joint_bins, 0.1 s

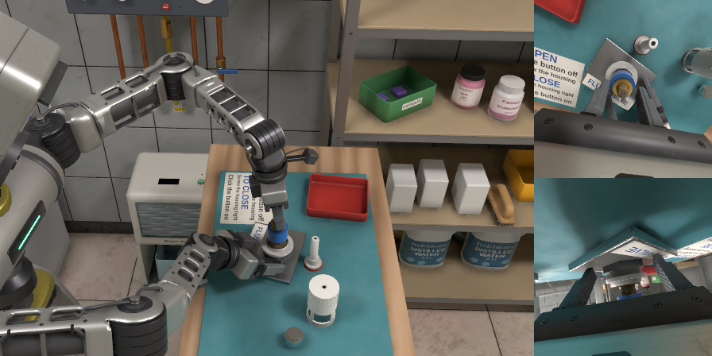R joints 87 -13 -117 77 -147 37 -97, 455 247 38, 51 60 -62, -76 65 0, 88. L joints 96 55 -94 100 -93 87 59, 480 274 135, 14 4 -99, 25 -97 0, 41. Torso joints 420. Base. Camera 584 -580 1018, -11 73 -67, 99 16 1

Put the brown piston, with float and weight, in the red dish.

128 128 128 128 128 128 128 204 128 128 128 128 128 127 128 95 128 128 128 128
